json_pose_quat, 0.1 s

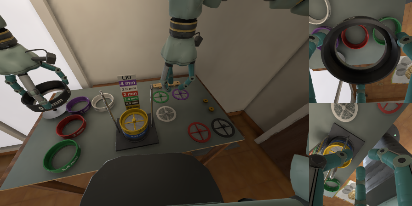R 402 -83 304, 0 0 -100, -98 -19 0, 30, tips 0 -23 146, 20 12 147, -20 12 146. L 411 346 284, 0 1 -100, -86 -51 0, 119, tips 0 68 148, 58 -33 147, -59 -33 147. Base. Head -3 47. Camera 105 -3 538, 68 -4 -73, -6 -100 0
{"right": {"position": [0.402, -0.083, 0.304], "rotation": [0.001, -0.771, 0.637, 0.002], "gripper": 0.030, "thumb": [0.000, -0.023, 0.146], "index": [0.020, 0.012, 0.147], "middle": [-0.020, 0.012, 0.146]}, "left": {"position": [0.411, 0.346, 0.284], "rotation": [0.003, -0.870, 0.493, 0.002], "gripper": 0.119, "thumb": [0.000, 0.068, 0.148], "index": [0.058, -0.033, 0.147], "middle": [-0.059, -0.033, 0.147]}, "base": [0.000, 0.000, 0.000], "head": [-0.056, 0.816]}

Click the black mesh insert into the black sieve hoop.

{"right": {"position": [0.401, -0.141, 0.268], "rotation": [-0.001, -0.771, 0.637, 0.001], "thumb": [0.000, -0.023, 0.147]}, "left": {"position": [0.409, 0.290, 0.325], "rotation": [-0.002, -0.850, 0.526, 0.000], "gripper": 0.104, "thumb": [0.000, 0.046, 0.149], "index": [0.026, -0.016, 0.146], "middle": [-0.028, -0.016, 0.147]}}
